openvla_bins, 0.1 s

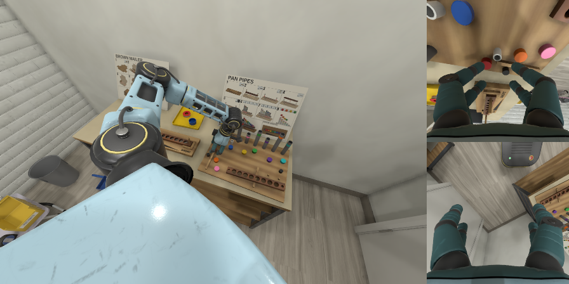R 408 227 149, 0 61 80, -61 -63 48, 112, tips 19 -66 131, 19 66 131, -19 66 131, -19 -66 131. L 11 27 728, -30 54 79, -16 79 -60, 43, tips 19 29 130, 19 -29 131, -19 -29 131, -19 29 131. Base. Head 52 53. Camera 663, 0 -61 -80

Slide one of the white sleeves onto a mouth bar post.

128 128 128 128 128 128 255 128 128 128 128 128 128 128 128 128 128 128 128 128 129 130 128 128 128 91 128 124 128 128 132 128 128 132 128 128 124 128 128 128 128 128 128
